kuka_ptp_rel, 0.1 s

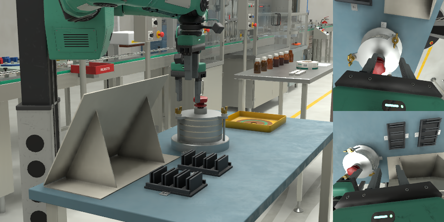R joints 108 73 -113 131 -90 82 -98, 426 -335 270, 0 0 -100, -42 -91 0, 39. L joints 87 -7 -104 93 85 -77 -23, 425 -178 170, 1 0 -100, -83 55 0, 59. Torso joints 785. Base. Camera 342 -1879 477, 0 98 -20, 100 -1 0

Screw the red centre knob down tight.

R: PTP_REL {A1 0.18, A2 0.05, A3 0.11, A4 -0.08, A5 0.25, A6 0.18, A7 -0.15}
L: PTP_REL {A1 0.58, A2 1.12, A3 -0.35, A4 2.10, A5 0.03, A6 0.32, A7 0.94}
L: GRIP(59.1)
SET_torso({t1 -2.0})
